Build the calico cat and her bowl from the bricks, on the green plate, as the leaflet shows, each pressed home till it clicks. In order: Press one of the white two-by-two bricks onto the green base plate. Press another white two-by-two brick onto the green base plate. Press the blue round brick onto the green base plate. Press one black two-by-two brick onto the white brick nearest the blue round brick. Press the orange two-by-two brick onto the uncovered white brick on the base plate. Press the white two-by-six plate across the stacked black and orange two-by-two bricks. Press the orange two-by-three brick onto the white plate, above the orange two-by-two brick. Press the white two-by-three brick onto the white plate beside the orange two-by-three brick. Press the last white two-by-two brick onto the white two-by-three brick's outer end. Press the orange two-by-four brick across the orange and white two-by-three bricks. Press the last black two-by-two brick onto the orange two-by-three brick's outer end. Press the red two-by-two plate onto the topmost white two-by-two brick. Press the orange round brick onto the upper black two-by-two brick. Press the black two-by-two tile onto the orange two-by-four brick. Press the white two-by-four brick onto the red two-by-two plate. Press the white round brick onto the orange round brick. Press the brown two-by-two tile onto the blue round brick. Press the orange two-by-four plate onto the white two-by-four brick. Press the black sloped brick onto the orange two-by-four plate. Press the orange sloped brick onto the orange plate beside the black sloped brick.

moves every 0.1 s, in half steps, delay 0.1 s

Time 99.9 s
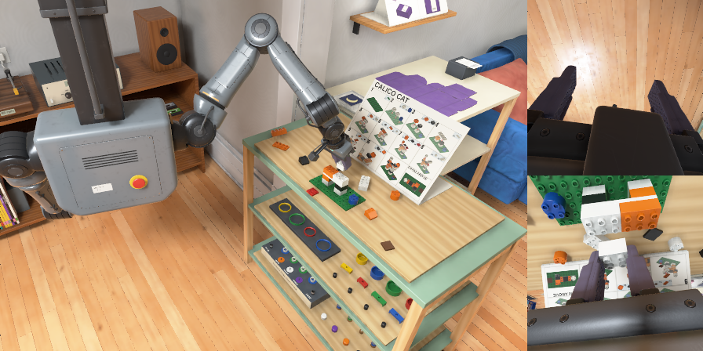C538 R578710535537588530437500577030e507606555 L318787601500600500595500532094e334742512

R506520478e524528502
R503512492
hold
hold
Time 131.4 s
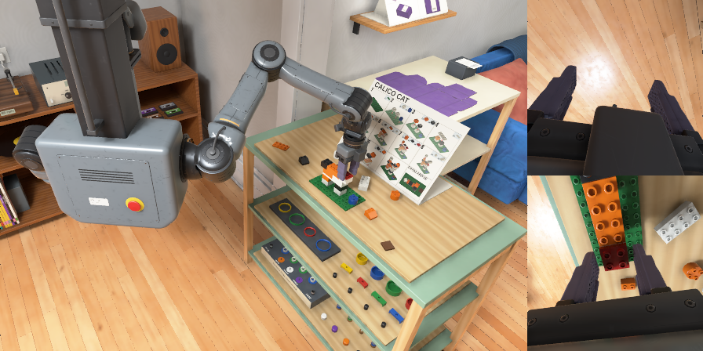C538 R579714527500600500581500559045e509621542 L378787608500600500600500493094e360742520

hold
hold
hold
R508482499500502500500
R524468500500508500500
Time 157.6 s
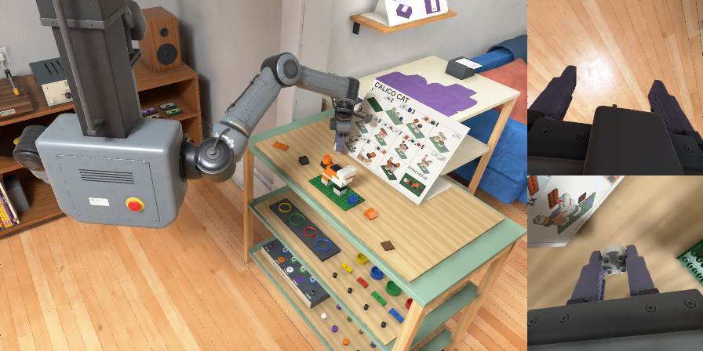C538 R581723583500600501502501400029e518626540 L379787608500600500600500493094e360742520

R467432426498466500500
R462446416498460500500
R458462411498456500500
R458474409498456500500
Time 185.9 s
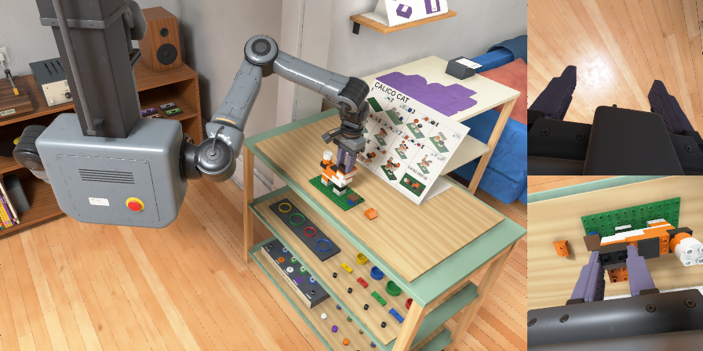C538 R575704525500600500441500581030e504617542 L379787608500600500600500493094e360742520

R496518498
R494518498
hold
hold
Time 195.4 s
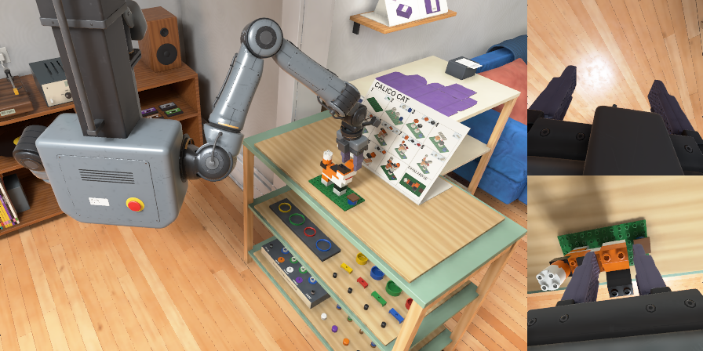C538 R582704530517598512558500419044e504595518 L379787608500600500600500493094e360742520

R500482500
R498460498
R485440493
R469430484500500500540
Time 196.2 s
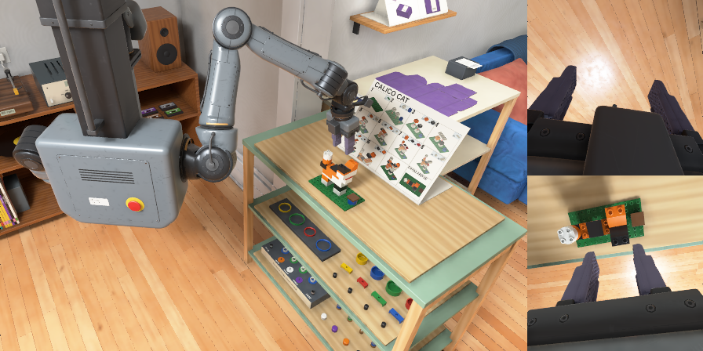C538 R569682523517598512559500419047e485588515 L379788608500600500600500493094e360742520

R432454469500500500540e422502505
R444466474e440506504
R461478481e461508509
R475488488e477508510
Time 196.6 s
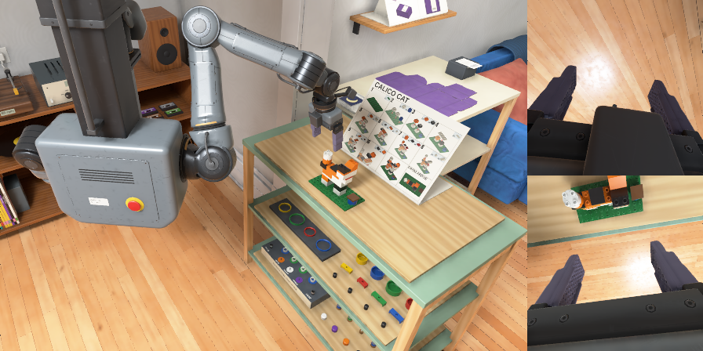C538 R555673517517598512559499419084e467589516 L378788608500600500600500493094e360742520

R487494493e490504505
R496498498e500502502
hold
hold
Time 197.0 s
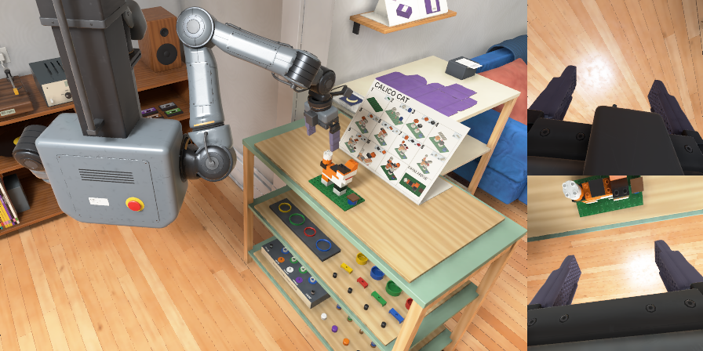C538 R553672515517598512559500419094e464590518 L379787608500600500600500493094e360742520

hold
hold
hold
hold
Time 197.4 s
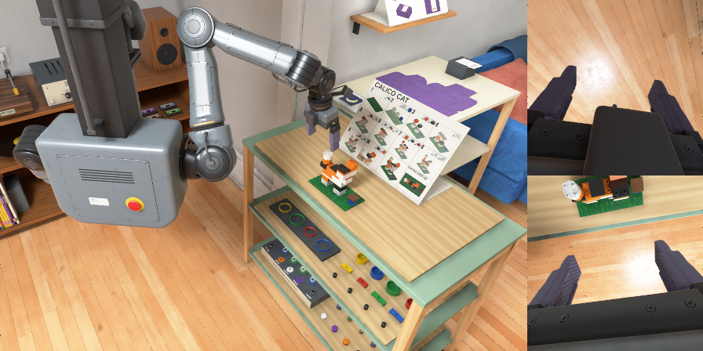C538 R553672516517598512559500419094e464590518 L379787608500600500600500493094e360742520

hold
hold
hold
hold
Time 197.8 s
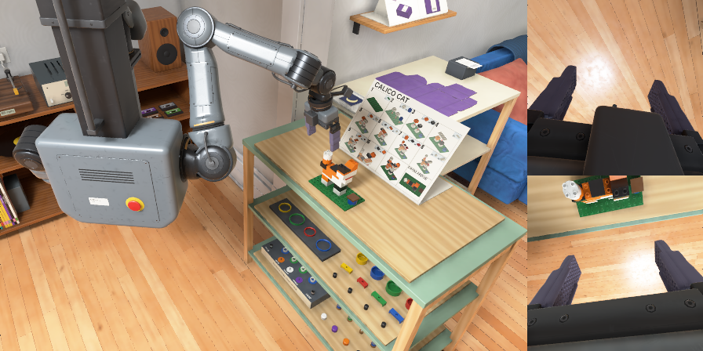C538 R553672516517598512559500419094e464590518 L379787608500600500600500493094e360742520

done
